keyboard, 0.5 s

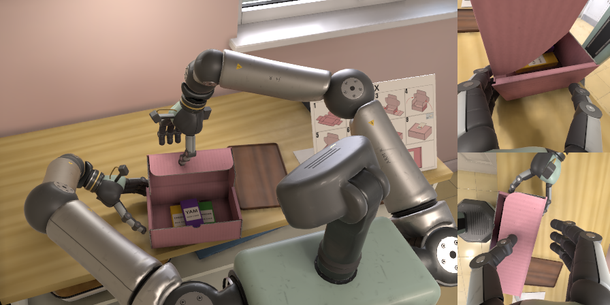R -104 818 924, -28 96 3, -47 -16 87, 56, tips 0 -38 145, 23 36 146, 0 36 147, -23 36 147. L -189 1014 896, 84 53 -11, -12 0 -99, 123, tips 0 71 145, 23 -70 147, 0 -70 146, -23 -69 146. Base. Camera 1920, 2 67 75, 100 -3 0

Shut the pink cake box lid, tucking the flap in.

R> d5 f46 s29 k3 l3 L> d1
